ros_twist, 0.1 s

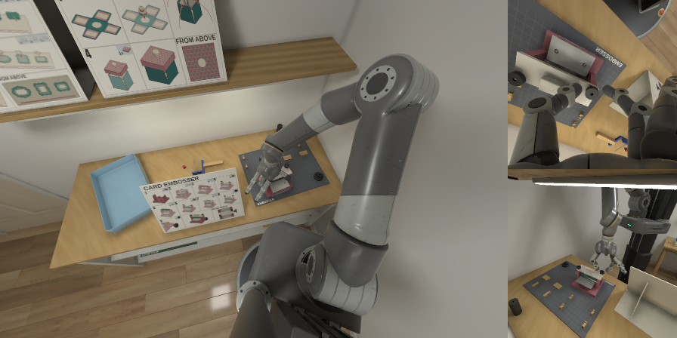R 404 246 151, -1 0 -100, -92 38 1, 36, tips 0 -31 175, 30 123 159, 0 29 178, -30 125 157. Base. Head 20 61. Camera -1 176 980, 46 17 -87, 35 -94 0

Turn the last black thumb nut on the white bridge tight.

twist: {linear: {x: 0.001, y: 0.001, z: -0.028}, angular: {x: 0.06, y: -0.04, z: 1.86}}
gripper: {position: 0.037}
thumb: {thumb_x: 0.000, thumb_y: 0.000, thumb_z: 0.000}
index: {index_x: 0.000, index_y: 0.000, index_z: 0.000}
middle: {middle_x: 0.000, middle_y: 0.000, middle_z: 0.000}
ring: {ring_x: 0.000, ring_y: 0.000, ring_z: 0.000}
cmd_vel: {linear: {x: 0.001, y: 0.000}, angular: {z: 0.01}}
head: {pan: 0.00, tilt: 0.00}
